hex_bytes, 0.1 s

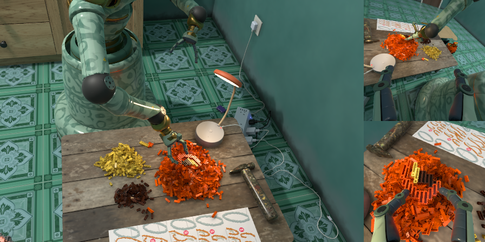R 87 909 672, 55 70 -46, -64 0 -77, 42, tips 0 -27 96, 0 26 97. L 78 726 990, -26 49 -83, -95 -26 15, 83, tips 0 50 96, 0 -49 97. Camera 1271, 7 73 68, 100 -10 0

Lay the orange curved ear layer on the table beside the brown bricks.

7B48F77C27837FF876AB5800800800800800800800800800800800800000800800800800800800
